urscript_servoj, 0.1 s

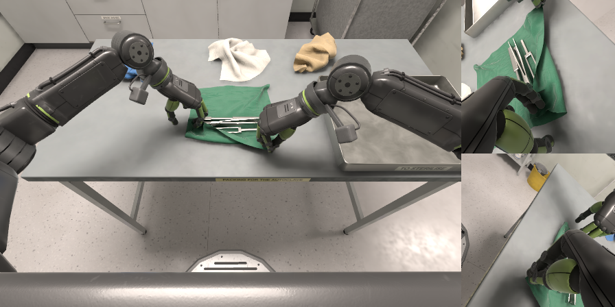R joints 63 49 -68 114 93 -65 -33, 393 -100 871, 1 0 -100, 1 100 0, 0, tips 14 43 125, 22 48 125, 6 50 127, -10 43 56, -22 42 51. L joints 64 36 -64 88 86 -78 -40, 494 123 846, -1 17 -99, -9 98 17, 41, tips 15 -19 124, 24 -75 125, 7 -74 125, -10 -41 66, -21 -39 59. Torso joints 371. Base. Head 0 58. Camera 92 0 1325, 53 0 -85, 0 -100 0
servoj([1.0972, 0.8575, -1.1870, 1.9816, 1.6211, -1.1370, -0.5708]) # right
rq_move(255) # right
set_thumb([0.014, 0.043, 0.125]) # right
set_index([0.022, 0.048, 0.125]) # right
set_middle([0.006, 0.050, 0.127]) # right
set_ring([-0.010, 0.043, 0.056]) # right
set_little([-0.022, 0.042, 0.051]) # right
servoj([1.1160, 0.6228, -1.1124, 1.5383, 1.4937, -1.3546, -0.6921]) # left
rq_move(147) # left
set_thumb([0.015, -0.019, 0.124]) # left
set_index([0.024, -0.075, 0.125]) # left
set_middle([0.007, -0.074, 0.125]) # left
set_ring([-0.010, -0.041, 0.066]) # left
set_little([-0.021, -0.039, 0.059]) # left
set_torso([0.371])
set_base([0.000, 0.000, 0.0000])
set_head([-0.0016, 1.0126])

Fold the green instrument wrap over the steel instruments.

set_thumb([0.019, 0.077, 0.110]) # right
set_index([0.019, 0.034, 0.119]) # right
set_middle([0.004, 0.034, 0.117]) # right
set_little([-0.021, 0.041, 0.051]) # right
servoj([1.1076, 0.6211, -1.1143, 1.5330, 1.4880, -1.3451, -0.6978]) # left
set_ring([-0.010, -0.041, 0.067]) # left
set_base([0.000, 0.000, -0.0001])
